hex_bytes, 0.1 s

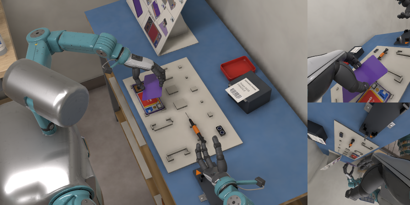R 65 1089 711, -19 -42 89, -42 85 31, 76, tips 15 1 124, 24 92 125, 7 92 125. L -116 1176 1037, 22 95 -24, -98 21 -5, 55, tips 14 -15 124, 24 -83 126, 7 -86 126. Base. Camera 1305, -7 78 63, 100 9 0

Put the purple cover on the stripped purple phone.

80080080080080080034F80080080080080080080080080077985888378773C714960800800800800800800800800800800800800
